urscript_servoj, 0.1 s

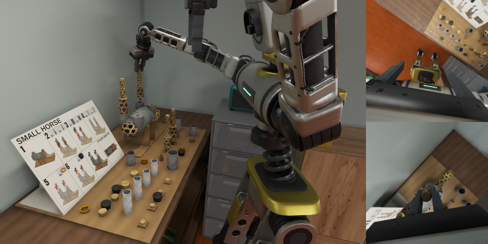R joints 106 68 -89 57 -108 90 39, 487 -628 374, 23 -29 -93, -80 -61 0, 21. L joints 155 22 -101 91 -30 104 -109, 274 56 582, 0 0 -100, 0 -100 0, 110. Torso joints 465. Base. Camera 333 674 648, -6 -92 -40, -100 5 3
servoj([1.8547, 1.1928, -1.5547, 0.9986, -1.8804, 1.5678, 0.6826]) # right
rq_move(206) # right
servoj([2.6998, 0.3769, -1.7549, 1.5824, -0.5188, 1.8102, -1.9014]) # left
rq_move(0) # left
set_torso([0.465])
set_base([0.000, 0.000, 0.0000])

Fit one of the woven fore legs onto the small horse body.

servoj([1.8454, 1.1781, -1.5565, 0.9634, -1.8847, 1.5474, 0.6656]) # right
rq_move(217) # right
set_base([0.000, 0.000, 0.0001])
